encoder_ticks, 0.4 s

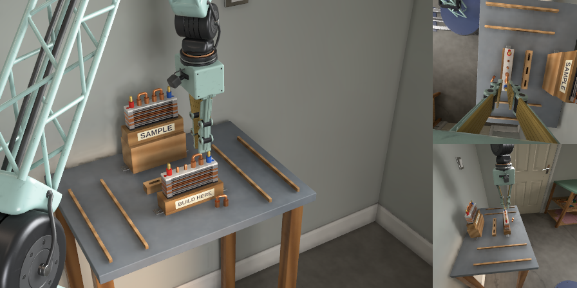R joints 48 45 104 -1 31 45, 549 -581 985, 0 -1 -100, 100 -4 0, 15. Torso joints 245. Base. Camera -597 18 1795, 74 -41 -53, -49 -87 -1
2595,2560,3226,2039,2398,2561,15,245,0,0,2048

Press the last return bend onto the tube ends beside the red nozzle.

2644,2593,3238,2050,2359,2641,15,245,0,0,2048
